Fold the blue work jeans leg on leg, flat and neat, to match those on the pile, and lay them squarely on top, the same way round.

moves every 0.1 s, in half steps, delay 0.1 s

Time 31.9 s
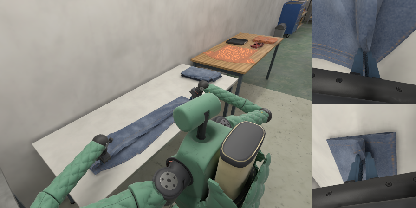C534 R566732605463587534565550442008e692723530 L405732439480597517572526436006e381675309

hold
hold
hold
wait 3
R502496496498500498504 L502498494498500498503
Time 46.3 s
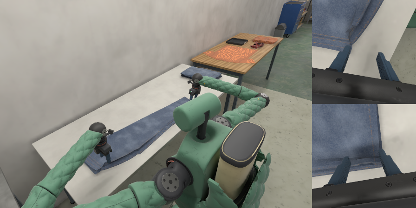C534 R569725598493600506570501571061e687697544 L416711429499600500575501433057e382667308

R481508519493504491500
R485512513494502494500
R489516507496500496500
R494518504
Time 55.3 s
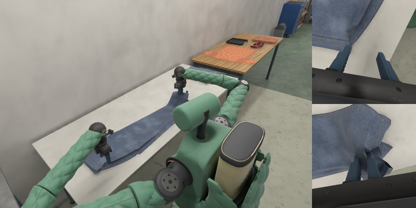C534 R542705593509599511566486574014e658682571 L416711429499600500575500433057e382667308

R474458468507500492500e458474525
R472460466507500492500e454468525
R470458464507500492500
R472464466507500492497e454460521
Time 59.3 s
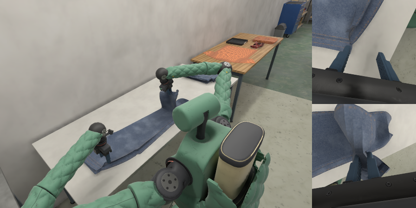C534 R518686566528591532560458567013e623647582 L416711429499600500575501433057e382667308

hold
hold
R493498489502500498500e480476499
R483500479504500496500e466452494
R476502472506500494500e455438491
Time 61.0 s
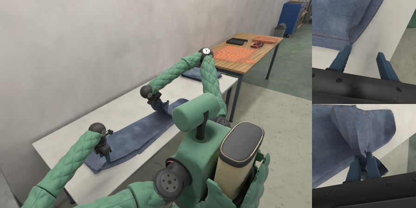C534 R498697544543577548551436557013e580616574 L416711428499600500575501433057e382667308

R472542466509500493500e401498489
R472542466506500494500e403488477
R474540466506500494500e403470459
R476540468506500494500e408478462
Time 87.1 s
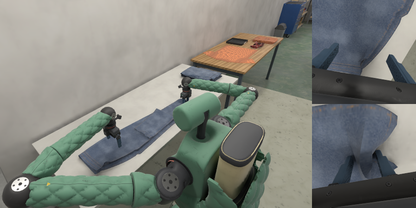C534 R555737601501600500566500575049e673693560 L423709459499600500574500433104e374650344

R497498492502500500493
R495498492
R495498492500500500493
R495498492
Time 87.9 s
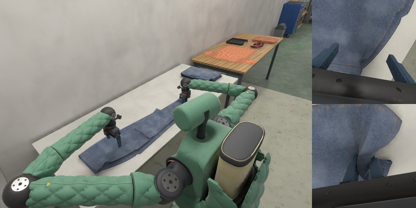C534 R552737598501600500566500575021e672692561 L423709459499600500574500433104e374650344

R498498496500500500494
hold
R500498498500500500497
hold
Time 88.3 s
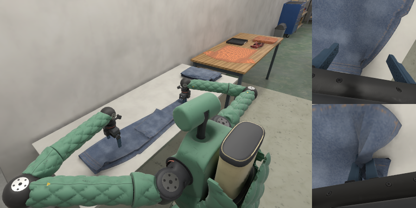C534 R552737598501600500566500575008e672692561 L423709459499600500574500433104e374650344

hold
R498488496
R496476496502500500497
R494470496
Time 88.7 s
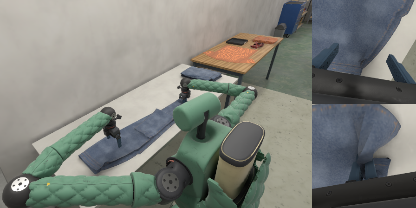C534 R552736598501600500566500575006e672692561 L423709459499600500574500433104e374650344

R492468495
R490464493502500498500
R490462493
R488462493502500498500
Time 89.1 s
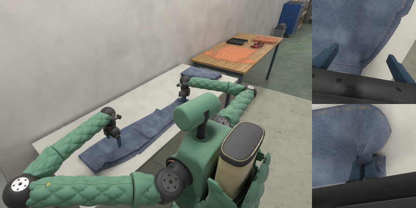C534 R550730597501600501566499575006e670690562 L423709459499600500574500433104e374650343

R489462491
R489460489502500498500
R487458487504500496500
R483456485
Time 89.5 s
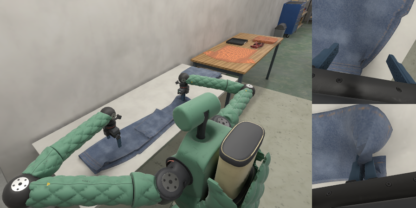C534 R548723596502600502566497575006e668688564 L423709459499600500574500433104e374650344

R481456485504500496500
R481456483
R479456481504500496500
R479458479504500496500
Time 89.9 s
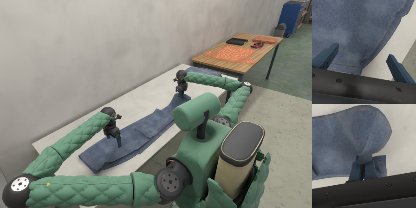C534 R544714593504600505566494575006e663684568 L423709459499600500574500433104e374650344

R478458476504500496500
R478458474504500496500e469464518
R476456470506500494500e467458520
R472454466506500494500e460456521
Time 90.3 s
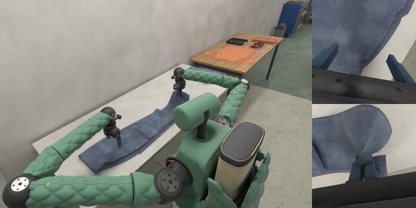C534 R539706589507600507566490575006e658679571 L423709459499600500574500433104e374650344

R470458466506500494500e456462523 L500496496
R470462466506500494500
R468464464506500494500
R467470462506500494500
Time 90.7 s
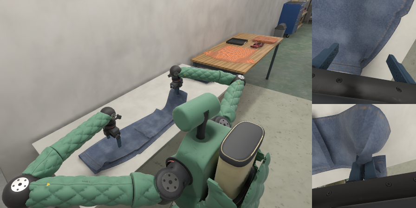C534 R533698582511599512565484574006e650671575 L423708459499600500574500433104e374650343

R467474460506500494500
R467478458506500494500
R463480455506500494500e443454518
R461482455507500492500e437450518
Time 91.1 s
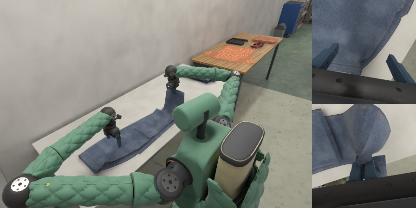C534 R526693574515598517565478573006e641664579 L423709459499600500574500433104e374650344

R461484453507500492500e435454518
R461488453506500494500e435458516
R461492453508500495500e433456513
R463500455508500495500e434440503
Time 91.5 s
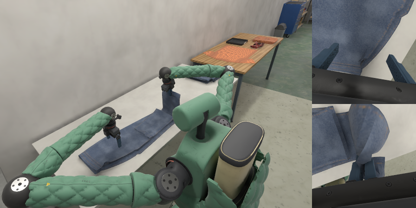C534 R518690565520596521563471572006e629654582 L423709459499600500574500433104e374650344

R463504455509500493500e432438501
R463508453507500492500e428438499
R463512455507500492500e426434495
R465514457508500495500e426440493
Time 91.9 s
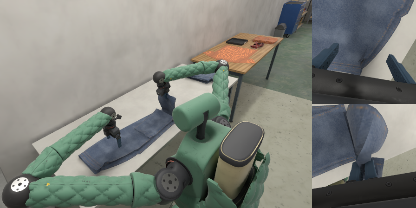C534 R510692556525593527562464570006e615641582 L423709459499600500574500433104e374650344

R467516460508500495500e422458497
R469520462506500494500e422472501
R470522464506500494500
R472526464506500494500
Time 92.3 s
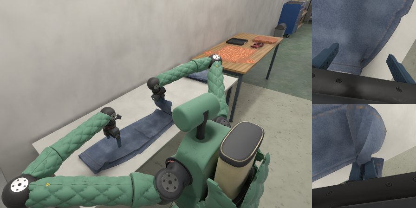C534 R502696547529590532560457568006e601631581 L423709459499600500574500433104e374650344

R472528464506500494500
R474530466506500494500
R476530470506500494500e428490497
R478530470506498494500e428490495
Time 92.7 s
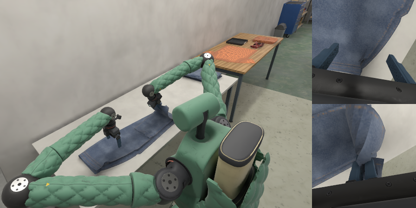C534 R496703540533587536558451565006e585628580 L423709459499600500574500433104e374650344

R478530470506500496500e428496495
R480530475504500496500e434502497
R482530477502500496500e436504496
R483530479504500496500
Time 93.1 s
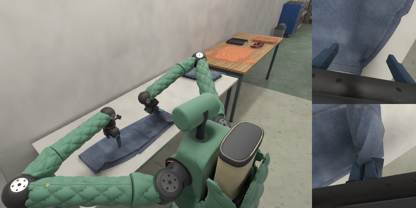C534 R491710534536585540556447563006e572626579 L423709459499600500574500433104e374650343

R483530479
R485528479504500498500
R487526481
R487526483502500498500
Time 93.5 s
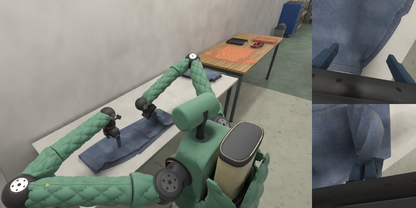C534 R487717530538583542555444562006e560626578 L423709459499600500574500433104e374650343

R489526485
R489526487e458512495
R491524487
R493520487
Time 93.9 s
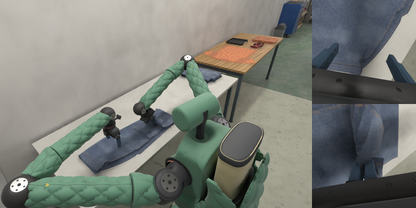C534 R484723526539582542554443561006e552628577 L423709459499600500574500433104e374650343

R495518490
R496510496
R500502498
hold
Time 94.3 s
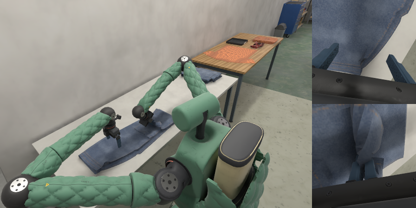C534 R482727524538582542555443561006e547630577 L423709459499600500574500433104e374650344

hold
hold
L502498500
R504498502
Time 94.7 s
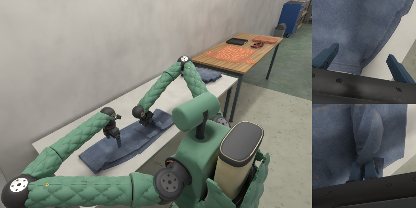C534 R482727524538582542555443561006e547630577 L423709459499600500574500433104e374650343

R504500502
hold
hold
hold
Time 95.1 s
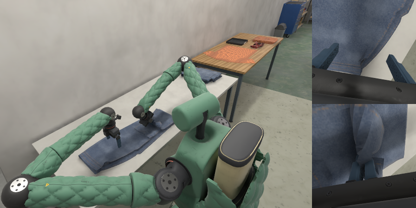C534 R482727524538582542555443561006e548630577 L423709459499600500574500433104e374650343

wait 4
R502496500500500498510
R502496500500500500508
hold
R500496498500500502506
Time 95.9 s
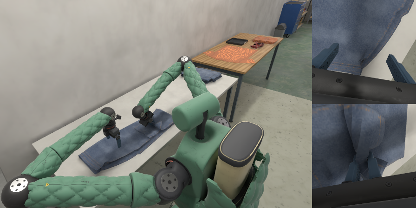C534 R482727525538582542555443561016e548630577 L423709459499600500574500433104e374650343

R500496496
R500494496498500500513
R498494496498500502500
R496492494
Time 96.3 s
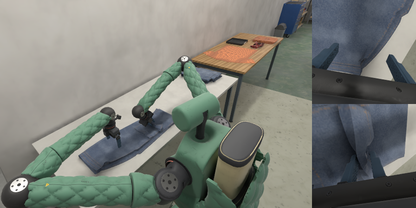C534 R481726524538583542555444562027e548630577 L423709459499600500574500433104e374650343

R495486492496500504500
R491480487494500506503
R489472485494500506500
R489468483494500506500e502490494
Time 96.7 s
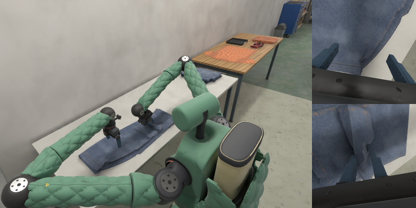C534 R479724522535585539557447563030e548630577 L423709459499600500574500433104e374650344

R491468485494500506500
R495468490493500508500
R500470498489500509500
R506470506487500513497
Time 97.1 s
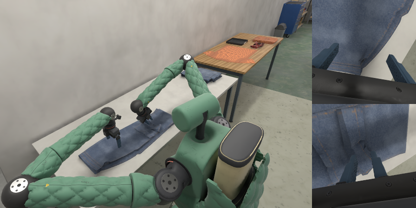C534 R477717519531588535559453566030e551627576 L423709459499600500574500433104e374650343

R511470513485500513500
R515468515485500513500 L504496502
R519470517485500513500 L511498509
R521470521485500515497e577522519 L519498517
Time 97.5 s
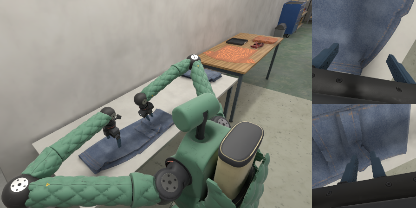C534 R479711522523594525563466570027e564629580 L423709459499600500574500433104e374650344

R522474526485500515500e577524517 L526498526
R522480526485500513500 L528496528
R522488526485500513500 L532498532e498484554
R522492524485500513496 L534498534
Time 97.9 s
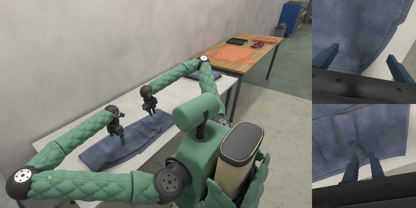C534 R483706527513598514565481573024e581634583 L428709465499600500574500433104e373648351

R522496524483500515500 L537496539
R522498524483500515500 L539496541
R524502526483500515500 L539498541
R524502528483500515496e574546503 L539498541e503486568
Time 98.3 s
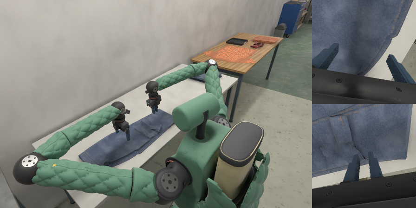C534 R488706532502600502566497575020e598643586 L436709473499600500574500433104e373644363

R524502528485500515500 L541498541e507486571
R524502528485500515500 L541496543e507488571
R524504526485500515500 L541496543e509492571
R522504526483500515496 L541496543e511494571
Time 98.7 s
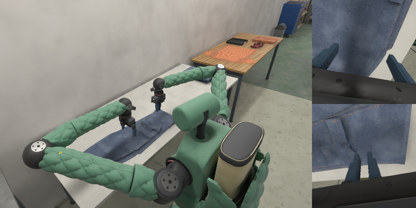C534 R493707539491599490566514574016e615653586 L445709483499600500574500433104e375640378

R522506526483500515500 L541498543e511496571
R520506523485500515500 L541498543e513496569
R521506521485500513500 L541500543e515496569
R521508519485500513500 L539498541e517496567
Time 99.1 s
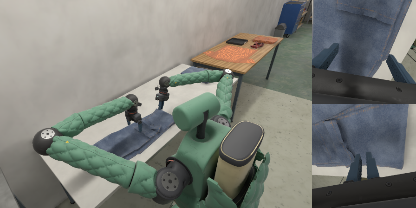C534 R498709545480595478563530572012e630663584 L454709493499600500574500433104e378638392

R519510519487500513500 L537496539e516498563
R519514517487502511497 L538498537e518500561
R517518515489502509500 L534498534e518500557
R515522515489500509500 L532498534e518502555
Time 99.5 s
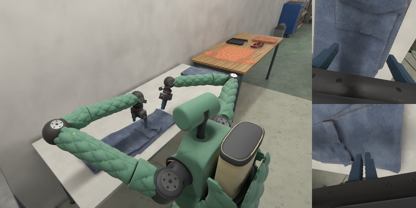C534 R502713549472591468560542568007e641671580 L462709502499600499574500433104e382636405

R515526515489500511500 L530498532e516502551
R515530515487500511500 L528498528e517504547
R515528513489500511500 L526496524e515502541
R513526511489500509500 L519496519
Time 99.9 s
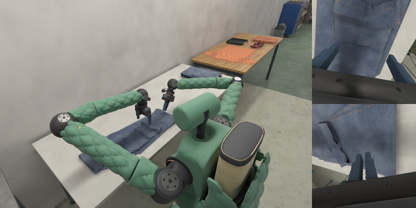C534 R505719553465585460557553563007e649678577 L468709509499600499574500433104e386635414

R508516507494500506500 L511496511
R502504500 L504498500
hold
hold
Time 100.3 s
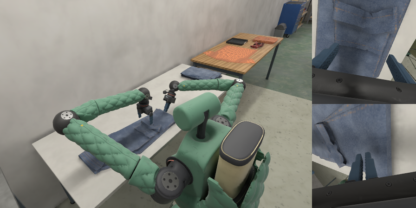C534 R507722555462582457555557561007e653681575 L470709511499600500574500433104e387634418

hold
hold
hold
R498496496 L500496498
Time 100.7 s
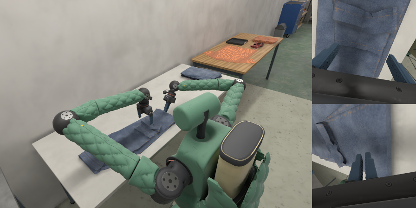C534 R507722555462582457555557561007e653681574 L470709511499600500574500433104e387634418

hold
hold
hold
R500502496 L513498511
